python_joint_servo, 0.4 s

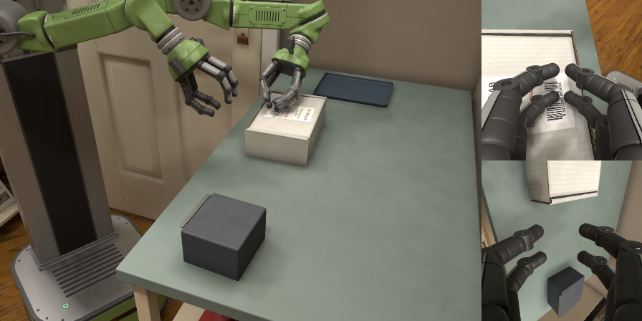R joints -52 -9 82 31 8 -76 41, 497 254 154, 56 38 -74, 62 41 67, 39, tips 18 -27 147, 18 27 147, -18 27 147, -18 -27 147. L joints 50 17 55 16 104 -144 44, 486 419 99, 28 -72 -63, -89 -44 11, 6, tips 19 11 147, 18 -11 147, -18 -10 146, -18 11 147. Torso joints 745. Base. Camera 1243 -262 597, -66 51 -55, 61 79 0
right.servo_j([-0.911, -0.149, 1.422, 0.547, 0.136, -1.320, 0.719])
right.gripper.move(0.039)
right.move_thumb(0.018, -0.027, 0.147)
right.move_index(0.018, 0.027, 0.147)
right.move_middle(-0.018, 0.027, 0.147)
right.move_ring(-0.018, -0.027, 0.147)
left.servo_j([0.876, 0.297, 0.967, 0.275, 1.809, -2.518, 0.774])
left.gripper.move(0.006)
left.move_thumb(0.019, 0.011, 0.147)
left.move_index(0.018, -0.011, 0.147)
left.move_middle(-0.018, -0.010, 0.146)
left.move_ring(-0.018, 0.011, 0.147)
torso.move(0.745)
base.move(0.000, 0.000, 0.000)

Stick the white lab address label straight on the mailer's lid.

right.servo_j([-0.911, -0.155, 1.433, 0.541, 0.133, -1.317, 0.719])
right.gripper.move(0.045)
right.move_thumb(0.018, -0.031, 0.146)
right.move_index(0.018, 0.031, 0.147)
right.move_middle(-0.018, 0.031, 0.147)
right.move_ring(-0.018, -0.030, 0.147)
left.servo_j([0.964, 0.429, 1.010, 0.141, 1.986, -2.747, 0.935])
left.gripper.move(0.045)
left.move_thumb(0.019, 0.031, 0.147)
left.move_index(0.018, -0.030, 0.147)
left.move_middle(-0.018, -0.032, 0.147)
left.move_ring(-0.018, 0.031, 0.147)
